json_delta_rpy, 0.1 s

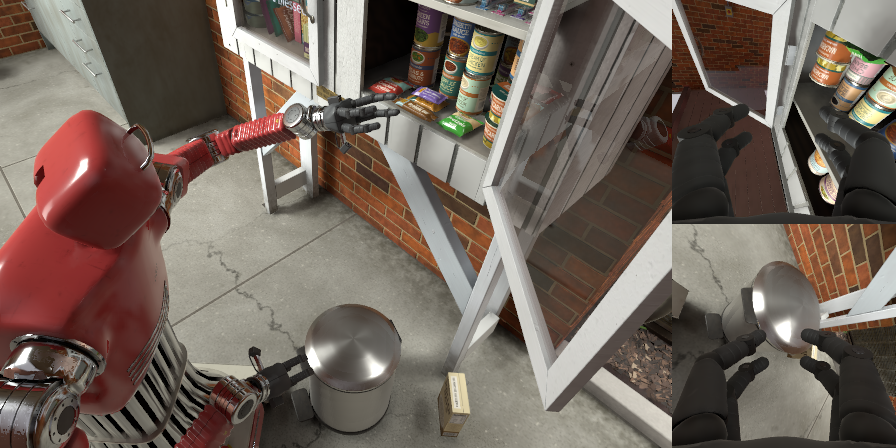R 409 55 491, 46 60 -65, 73 16 66, 38, tips 18 -27 147, 18 27 146, -18 27 146, -18 -27 146. L 589 410 1028, 83 -40 39, 48 86 -14, 78, tips 18 47 147, 18 -47 147, -18 -47 147, -18 47 147. Camera 524 -444 1522, -3 71 -71, 100 5 1

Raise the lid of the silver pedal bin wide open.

{"right": {"position": {"x": -4.0, "y": 6.3, "z": -8.1}, "rotation": {"roll": -0.8, "pitch": -1.2, "yaw": 0.2}}, "left": {"position": {"x": 4.6, "y": -1.1, "z": 5.6}, "rotation": {"roll": -7.3, "pitch": 1.3, "yaw": -1.3}}}
